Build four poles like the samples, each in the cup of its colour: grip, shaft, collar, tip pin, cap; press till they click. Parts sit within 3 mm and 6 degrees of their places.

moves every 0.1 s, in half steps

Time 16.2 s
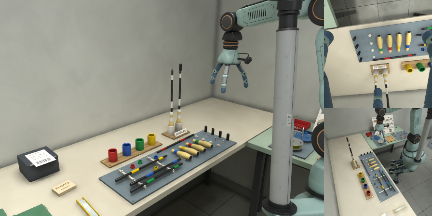C519 R572570525500600500401500488142t500418647i571541647m429541647e627496458

hold
B501502503
B503506511
B506511521
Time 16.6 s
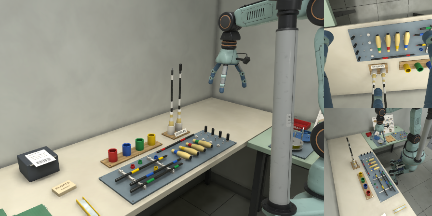C519 R569570524500600500401500485142t500418647i571541647m429541647e625496458

B509517531
B512522541
B514526550
B515530557
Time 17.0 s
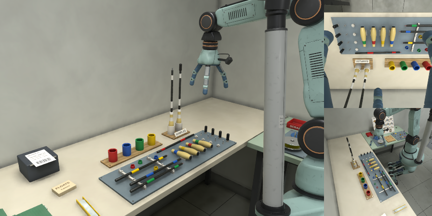C519 R548570519500600500404500473142t500418647i571541647m429541647e614496461

B516533561
B518536566
B518537567
B518537568
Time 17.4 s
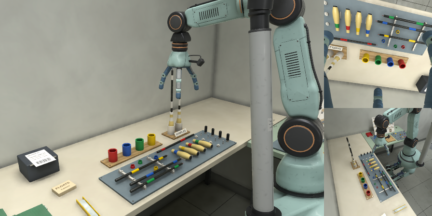C519 R521570507501600500410501456142t500418647i571541647m429541647e594496461

B518536567
B517535565
B516533560
B514529553
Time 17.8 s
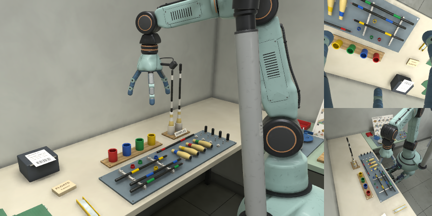C519 R491570486501600500422501438142t500418647i571541647m429541647e574496457

B513525547
B510520538
B508515528
B505509518
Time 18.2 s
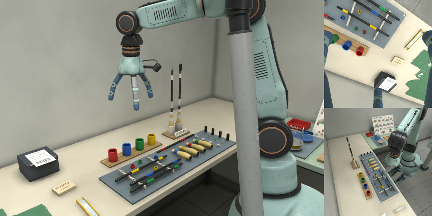C519 R478570473501600500429501430142t500418647i571541647m429541647e563496453

B502504508
hold
hold
hold
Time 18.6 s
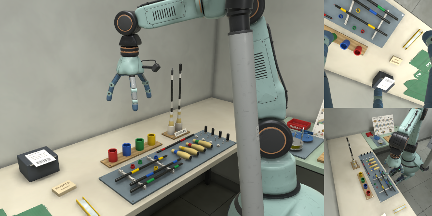C519 R478570472500600500429500429142t500418647i571541647m429541647e562496453

hold
hold
R507506507500510500500t500504500i496498500m504498500
R514512515500520500500t500512500i490494500m510494500
R523518523498528499500i490494500m510494500
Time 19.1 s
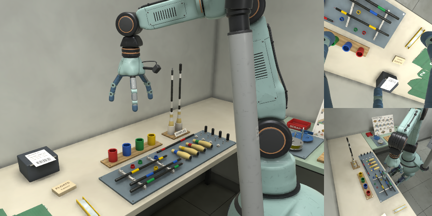C519 R480572474500600500424500435138t500423647i567538647m433538647e563496453

R529524529499538497500t500510499i491495499m509495499
R535530538499548497500t500507500i491495500m509495500
R541534547499554497500t500506500i490495500m510495500
R546538550501558496500t500505500i490494500m510494500
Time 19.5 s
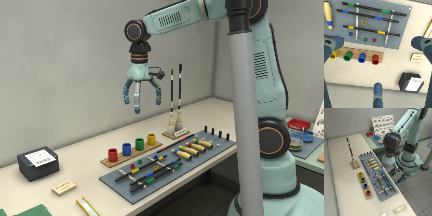C519 R487578482502600499407501464112t500434647i555532647m445532647e565496453

R547540552501560496500t500506500i490494500m510494500
R547540552501560496500t500507500i490494500m510494500
R549540553501560496500t500508500i490494500m510494500
R546540553502560497500t500508500i490494500m510494500
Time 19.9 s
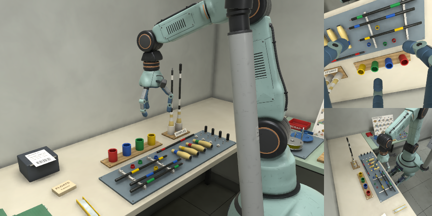C519 R496586491504600497400504503092t500441647i544526647m456526647e566496454

R548542554503560495500t500509500i490494500m510494500
R548542554502558494500t500509500i496497500m504498500
R548542554502560494500t500509500i495497500m505497500
R548542554503560495500t500512500
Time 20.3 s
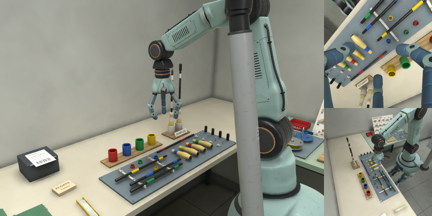C519 R508596505506600496415508552069t500453647i535520647m465520647e565496457

R550542554503558495500t500503500i494497499m506497499
R550542554502558497500t500513497i481489494m519489494
R548542554503560495500t500504499i495497499m505497499
R549544555503560495500t500515496i486492495m514492495
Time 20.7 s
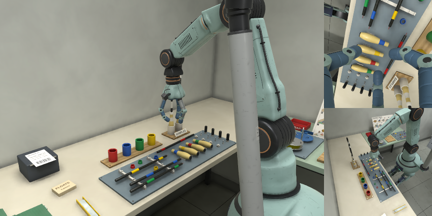C519 R518604515507600494442509581047t500463646i525514645m475514645e562498462

R549544555505560496500t500498502i510506503m490506503
R550542554505558496500
R549542553503558495500t500494502
R548544554503560495500i505503501m495503501
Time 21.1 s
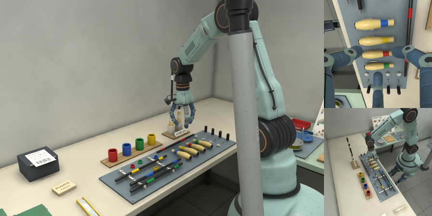C519 R531615528507599493490508599055t500464647i530518647m470518647e560502471

R549546555505560496500
R548544554506558495500
R548544554506560495500
R546546553505558496500
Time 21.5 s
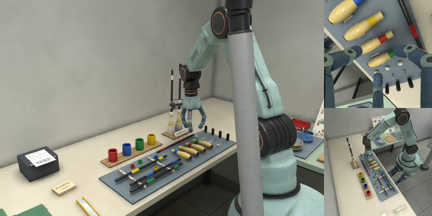C519 R540624539508599493530505595057t500463646i532518647m468518647e560507482

R544546549505556496500
R538544540505550496500
R531542533504540498500
R518538520503524499500
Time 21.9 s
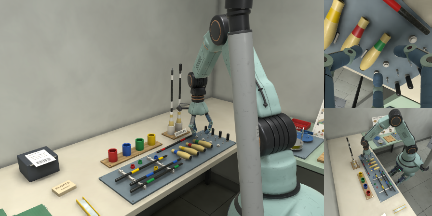C519 R550635549507599492567501574057t500463646i532518647m468519647e560513492

R508534510503510499500
R502520504
hold
R500500500500500500500
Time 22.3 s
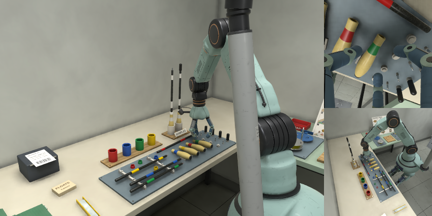C519 R551639551507600493571500571057t500463646i532518647m468519647e560516495

hold
R500502500t500504500i495497500m505497500
R497510501
R496520499502500501500t500504500
R496526499t500504500i495497500m505497500
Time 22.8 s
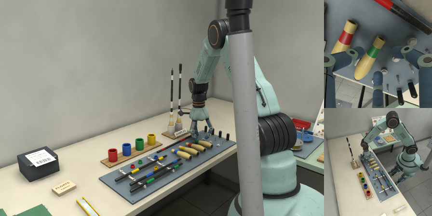C519 R550642551507600493571500571048t500467646i528516647m472516647e560517496

R498526499t500504500
R500522500t500502500i499500500m501500500
R500516500t500506498i492495497m508495497
R500510500t500502500i499500500m501499500
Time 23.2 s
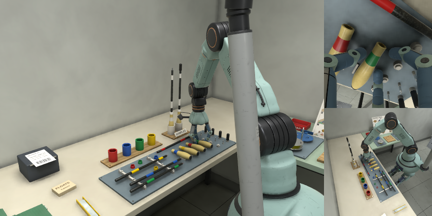C519 R550646551506600493571500571040t500471646i524514646m476514646e559519498

Rt500505499i493496498m507496498
Rt500497501i502501501m498501501
Rt500499501i503502501m497502501
Rm496502501
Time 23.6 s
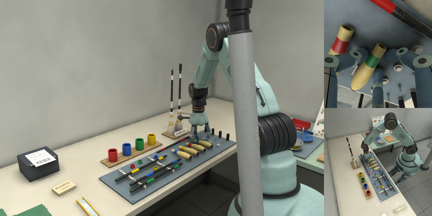C519 R550647551506600494571500571035t500472646i521512646m478512646e559519498

Rt500504501i497498501m503498501
Rt500505500i497498501m504498500
Rt500505500
Rt500506500i496498500m505497500
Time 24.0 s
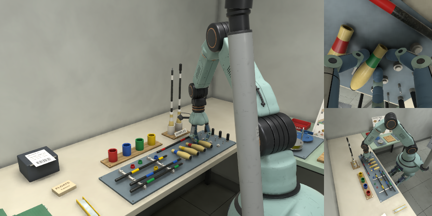C519 R550647551506600494571500571031t500476647i520512647m480512647e559519498

Rt500505500i496497500
Rt500501500i495497500m504497500
Ri495497500m505496500
Rt500499499i495497499m506496499
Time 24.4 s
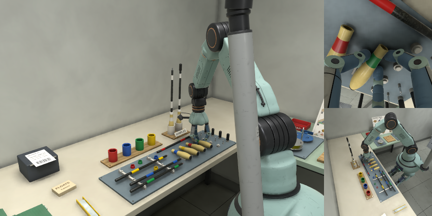C519 R550647551506600494571500571025t500478647i517510647m483511647e559519498

Ri495496499
Rt500501499i495497499m506496499
Ri496497500
Ri496497500m505496500
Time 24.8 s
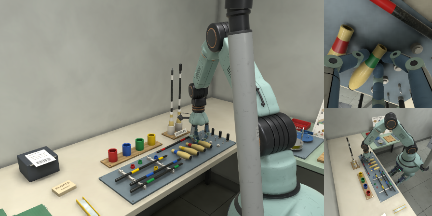C519 R550647551506600494571500571018t500476647i512508647m489507647e559519498

Ri496497500m500499500
Ri495496499
Ri495496499
Rt500502499i495496499
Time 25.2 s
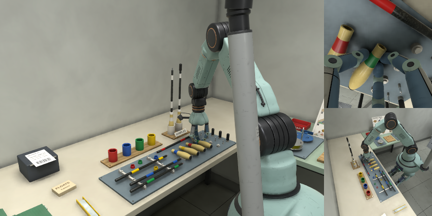C519 R550647551506600494571500571016t500475647i509507647m489507647e559519498

Ri495496499
Rt500505498i496496497m505496497
Rt500509497i492494494m509494495
Rt500511496i489492492m512493493
